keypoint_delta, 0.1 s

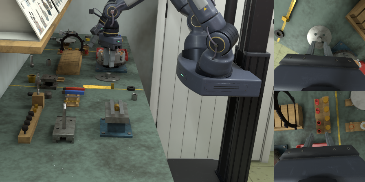R -207 447 1987, -50 87 -5, -9 0 100, 40. L -91 442 1616, -1 100 -2, -62 1 78, 30. Base. Camera 507, 2 33 94, 100 -7 0

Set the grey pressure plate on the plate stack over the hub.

R500500500 L498508498504500504503501503 B500500500
